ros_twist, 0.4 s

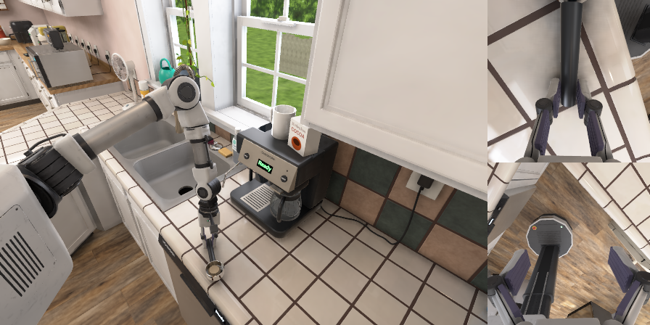R 564 -247 397, 0 0 -100, 0 -100 0, 96. L 393 387 20, -1 -25 -97, -95 -29 9, 20. Camera 540 -197 786, -3 82 -57, 100 5 1

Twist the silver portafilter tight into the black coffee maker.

right_twist: {linear: {x: 0.000, y: 0.001, z: 0.000}, angular: {x: 0.00, y: 0.00, z: 0.00}}
right_gripper: {position: 0.096}
left_twist: {linear: {x: -0.001, y: 0.001, z: 0.023}, angular: {x: 0.00, y: 0.00, z: 0.05}}
left_gripper: {position: 0.000}
